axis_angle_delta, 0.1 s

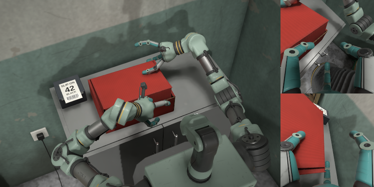R 687 -118 147, 35 85 -40, 93 -35 8, 128, tips 0 -72 147, 63 36 147, -63 36 147. L 410 -56 160, 25 -72 -64, -34 -69 64, 77, tips 0 47 146, 40 -24 147, -39 -23 146. Base. Camera -324 308 1302, 57 -23 -79, -40 -92 -2

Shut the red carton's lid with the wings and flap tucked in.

right position: -0.5 0.0 -0.7; rotation: -0.42 -0.82 0.39 6.5; gripper: 13.1; thumb: 0.0 -0.5 -0.1; index: 0.0 0.0 0.0; middle: 0.0 0.0 0.0
left position: 2.2 6.1 2.0; rotation: -0.28 -0.95 -0.17 5.9; gripper: 5.7; thumb: 0.0 -1.1 0.0; index: -1.0 0.6 0.0; middle: 1.0 0.6 0.0
base: 0.0 0.0 0.0
